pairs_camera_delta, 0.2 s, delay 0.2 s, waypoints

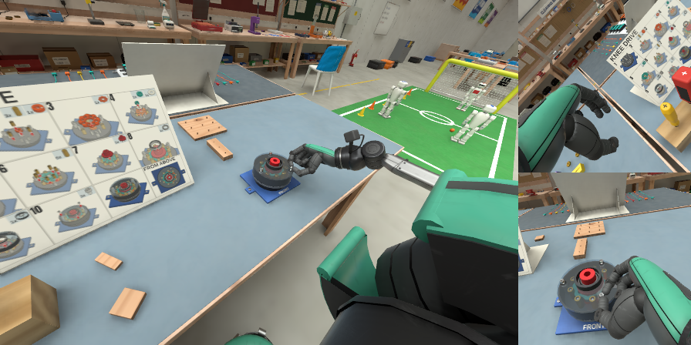R 94 -9 575, -77 58 27, -32 -71 63, 0, tips 18 35 106, 19 54 108, 7 45 64, -10 41 58, -22 41 52. L -480 89 -29, -20 60 77, 33 78 -53, 40, tips 15 -19 125, 23 -75 126, 6 -74 125, -10 -41 66, -21 -39 60. Base. Head -42 33. Camera 1232, 14 -74 -66

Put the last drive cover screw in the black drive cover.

R: position x=-1 y=+2 z=+2 grip=+1 thumb thumb_x=+0 thumb_y=+3 thumb_z=-2 index index_x=+0 index_y=-3 index_z=-2 middle middle_x=+0 middle_y=+0 middle_z=+0 ring ring_x=+0 ring_y=+0 ring_z=+0 little little_x=+1 little_y=-1 little_z=+1 | L: position x=+0 y=+0 z=+1 grip=-1 thumb thumb_x=+0 thumb_y=+0 thumb_z=+0 middle middle_x=-1 middle_y=+0 middle_z=+0 ring ring_x=+0 ring_y=+0 ring_z=+0 little little_x=+0 little_y=+0 little_z=+0 | base forward=+0 left=+0 turn_left=+0.0
